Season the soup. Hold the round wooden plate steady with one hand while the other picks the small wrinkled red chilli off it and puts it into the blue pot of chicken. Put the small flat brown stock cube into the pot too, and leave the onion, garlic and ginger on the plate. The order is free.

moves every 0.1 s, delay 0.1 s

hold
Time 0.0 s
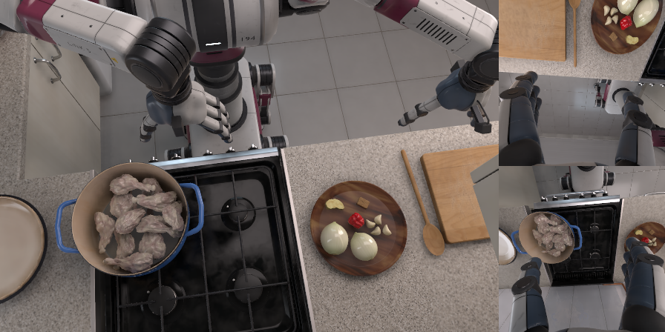C570 R474673332500600500599500514126t500425645i523574647m500574647r477574647e407632371 L605701353500600500401500487126t500576645i523426647m500426647r477426647e535630389

Ri500503499r500503499
Ri500511495r500511495
Ri500517491r500517491
Ri500520489r500520489
hold
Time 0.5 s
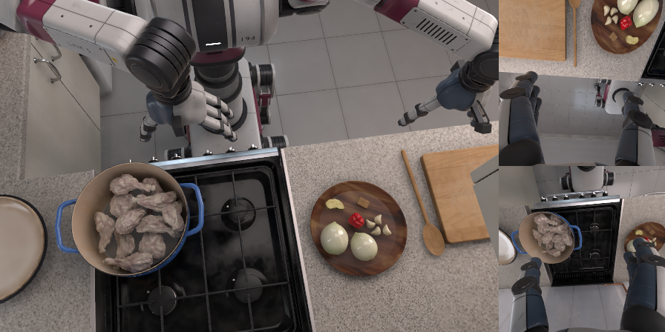C570 R474673332500600500599500514126t500425645i523589640m500574647r477589640e407632371 L605701353500600500401500486126t500576645i523426647m500426647r477426647e535630389

Ri500513491r500513491
Ri500507494r500507494 L500500500
hold
Ri500504496r500504496
Re498505494
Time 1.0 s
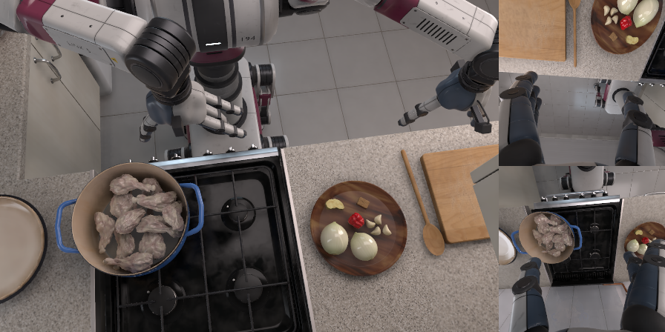C570 R474673332500600500599500513126t500424645i523599632m500574647r477599632e407632371 L605701353500600500401500487126t500576645i523426647m500426647r477426647e535630389

Re496513485
Re495519478
Re496521477
Re498522477
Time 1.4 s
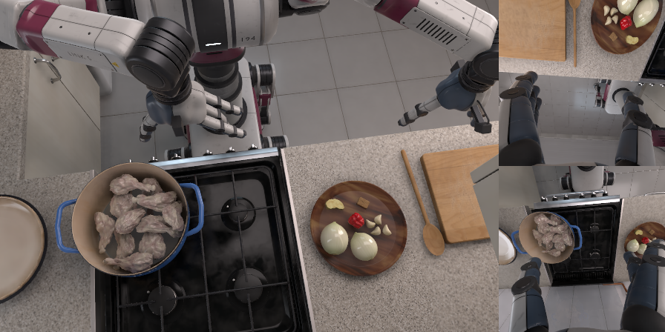C570 R474673332500600500599500514126t500424645i523599633m500574647r477599633e406637366 L605701353500600500401500487126t500576645i523426647m500426647r477426647e535630389

Re500523478
R501501500t500502500m500498500e503523479 Lt500497500i500503500m500503500r500503500
R504503499501501500500t500511500m500489500e505519483 L500502500500499501500t500489500i500511500m500511500r500511500
R508505498501503499500t500512500m500488500e506512489 L500503500499498501500t500488500i500512500m500512500r500512500
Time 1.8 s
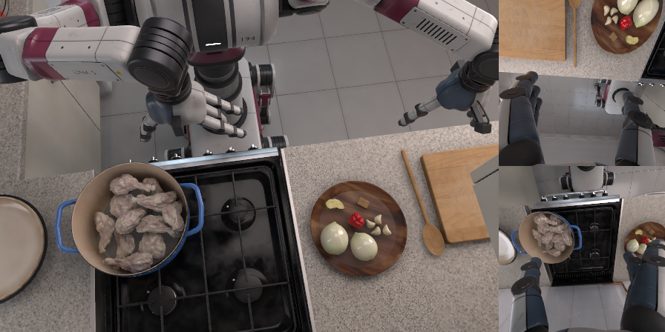C570 R475673332500600500599500513126t500426645i523599633m500572647r477599633e405646357 L605701353500600500401500486126t500574645i523428647m500428647r477428647e535630389

R516509497501506497500t500511500m500489500e508509492 L501507500498497502500t500489500i500511500m500511500r500511500
R523513496502509494500t500508499m500490499 L501509499498495504500t500492500i500511500m500511500r500511500
R530518493503512492500t500507499m500489499 L501513498497493506500t500493500i500511500m500511500r500511500
R534520492503514491500t500506500m500489500 L500515498496492506500i500511500m500511500r500511500
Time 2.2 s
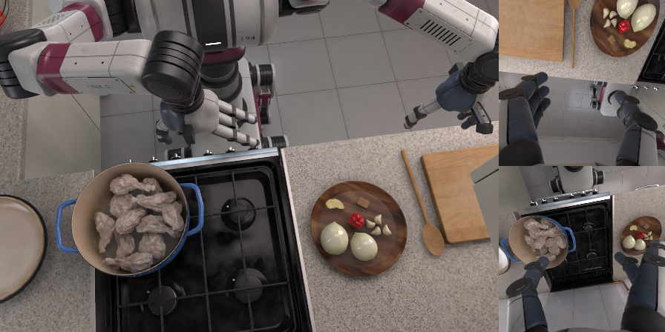C570 R484679330508600502600492500098t500439645i523599633m500555647r477599633e410651352 L605705353494600496402494479099t500561646i523444647m500444647r477444647e538630389

R536522493503516490500t500507500m500488500 L500518499496492506500t500494500i500511500m500511500r500511500
R536522493503516489500t500507500m500487500e509514490 L500520497496492507500t500493500i500511500m500511500r500511500
R535524492504516489500t500508500m500488500 L499523496496491507500t500492499i500511500m500511500r500511500
R536524492504516489500t500509500m500495500 L499524496496491507500t500491499i500510500m500510500r500510500
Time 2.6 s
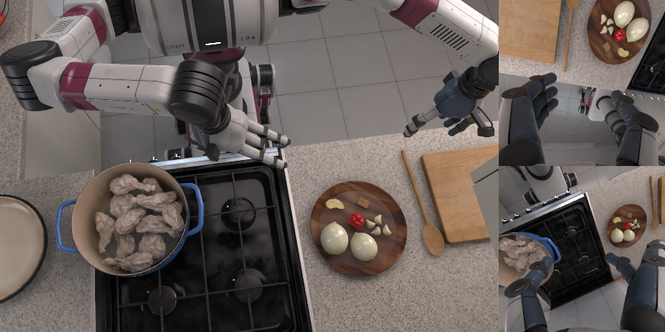C570 R500688327523597504595479477078t500446645i523599633m500541646r477599633e415656348 L605713351485598490407483468080t500554646i523457647m500457647r477457647e544631388

R535523493503517489500t500509500m500495500 L499523496496491506500t500490500i500505500m500505500r500505500
R535523494503517489500t500509500 L499523497496491506500t500490500i500504500m500504500r500504500
R535524493503516489500t500509500e508515492 L498523496496492507500t500490500
R535525492503516489500t500509500m500498500 L498524495496492507500t500500499
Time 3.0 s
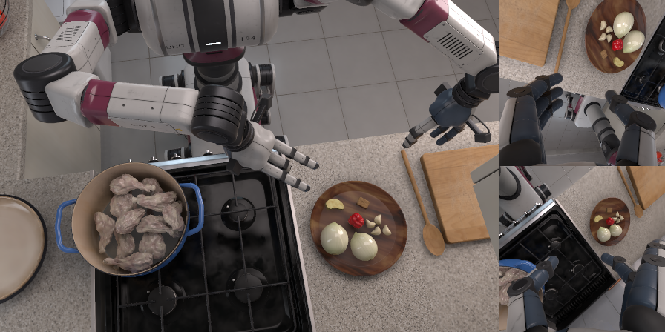C570 R515698324537593502582468454064t500455645i523599633m500537647r477599633e419661345 L604723350478596482414472458063t500544645i523463647m500463647r477463647e550633387

R535526492503516489500t500503500i500503497m500490499r500503497 L498524495496491507500t500491499i500507499m500507499r500507499
R534526493503517489500i500504496m500499500r500504496 L498523495496491506500t500495500i500501500m500501500r500501500e514506495
R534525494504517489500t500505499m500494499 L497523496496491506500t500489499i500505499m500505499r500505499e515507495
R534526493504516489500t500503500i500504496m500504501r500504496 L498523495496491506500t500498500i500497500m500497500r500497500e517507497
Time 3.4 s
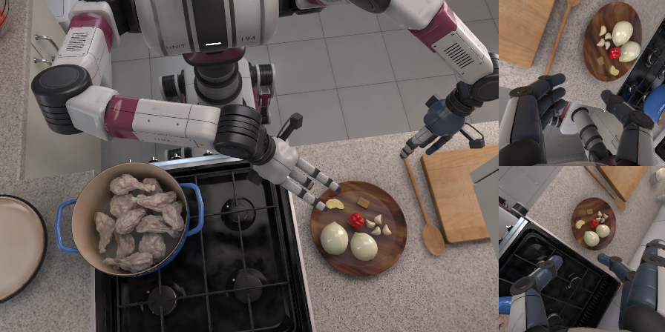C570 R530709321550586496563460434056t500459645i523598633m500533646r477598633e424666343 L603733347472592473423462449054t500538645i523466647m500466647r477466647e557635385

R534527493503516489500 L497523495496492507500e518508498
R534527494503516490500t500501500 L497523495496492507500
R533527494503517490500m500502500r500506494e519510499 L497522495496491507500
R533527494503517489500i500504496e520509500 L497522495496491506500
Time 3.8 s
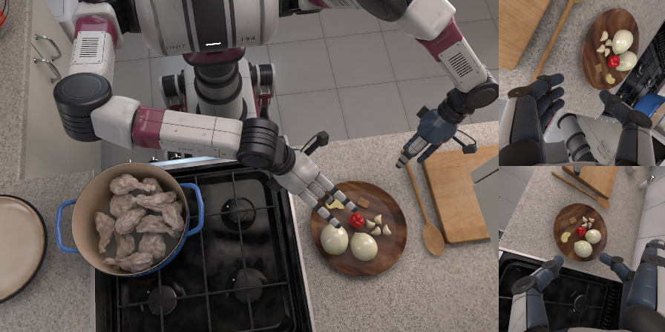C570 R544720318560579487540457419056t500462645i523598633m500536647r477598633e432671342 L601743345466587464434451443055t500537645i523464646m500464646r477464646e564639384

R533528494503516489500e522510501 L498520495496491506500
R533527494503516489500r500504496e527506504 L498517496496491506500
R534528494503517489500e530505507 L498514498496492506500
R533529494503517490500i500504496r500504496e534508508 L498512498496494505500
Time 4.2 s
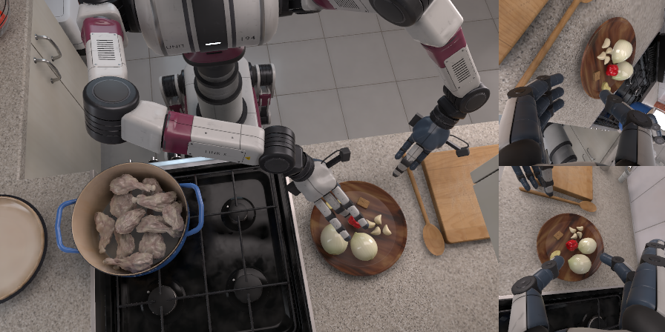C570 R559731315567570476513458410056t500462645i523597634m500536647r477599633e443675344 L600750343464582455447442438056t500537645i523464646m500464646r477464646e572642385

R530526494502515491500r500504496e532509509 L499509498498495504500
R526523495502512492500r500504496 L499506499499497503500
R520516496501509494500 L499502499
R513511498500506496500i500504497
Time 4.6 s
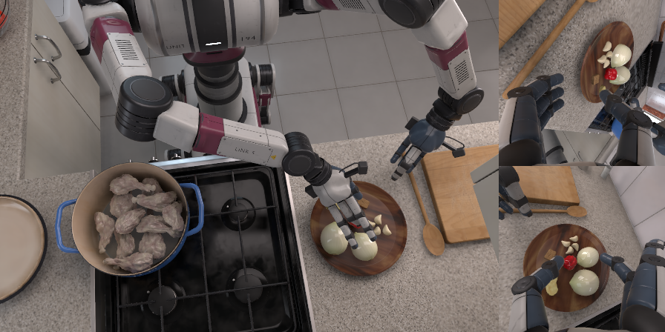C570 R570741313569564467492461408056t500462645i523597634m500536647r477598633e455680347 L600753342462579451452439437056t500537645i523464646m500464646r477464646e575644385

R507506498r500504496
R502502499500501499500
Ri500504496
R500500500i500504497
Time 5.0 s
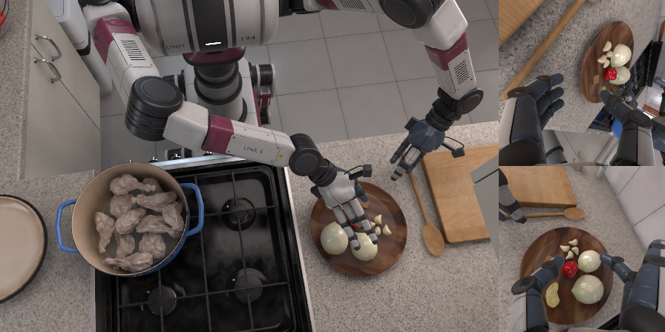C570 R571742313569563465489461409056t500462645i523600632m500536647r477598633e457681347 L600753342462579451452439437056t500537645i523464646m500464646r477464646e575644385

Rr500504496
hold
hold
R500503500 L498504497t500494500i500507500m500507500r500507500
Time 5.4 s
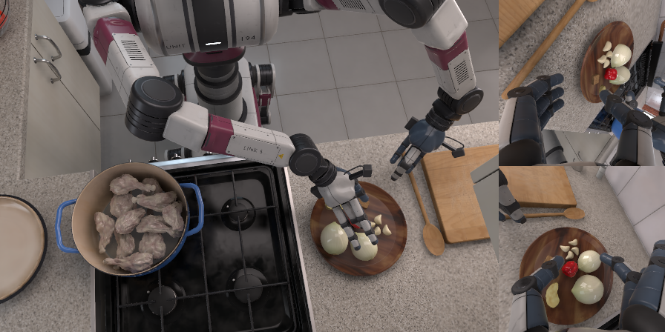C570 R571742313569563465489461409056t500462645i523602629m500536647r477598633e457681347 L600753342462579451452439437056t500537645i523464646m500464646r477464646e575644385

R500507499r500504496 L496508494t500488500i500512500m500512500r500512500
R500512499 L494514489500499500500i500512500m500512500r500512500
R500515499e500515496 L492519486i500507500m500507500r500507500
R501520499e499523495 L491520487i500502500m500502500r500502500
